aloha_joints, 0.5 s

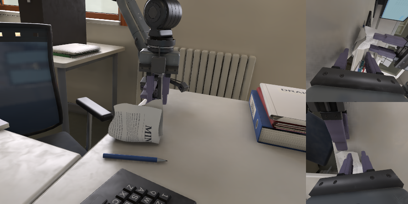R joints 78 -3 -116 56 -62 3 -122, 524 6 83, 2 1 -100, 100 8 2, 28. L joints 54 22 -121 46 23 56 -26, 488 52 44, -8 -95 -31, -3 -31 95, 51. Torso joints 470. Base. Camera 599 -557 291, -14 92 -36, 98 18 7
[0.945, 0.387, -2.112, 0.807, 0.405, 0.985, -0.456, 0.54, 1.360, -0.054, -2.023, 0.979, -1.074, 0.047, -2.122, 0.30, 0.470, 0.000, 0.000, 0.000]

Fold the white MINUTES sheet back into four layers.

[0.945, 0.387, -2.112, 0.807, 0.405, 0.986, -0.456, 0.54, 1.312, -0.089, -2.064, 0.916, -1.028, 0.052, -2.179, 0.29, 0.470, 0.000, 0.000, -0.001]
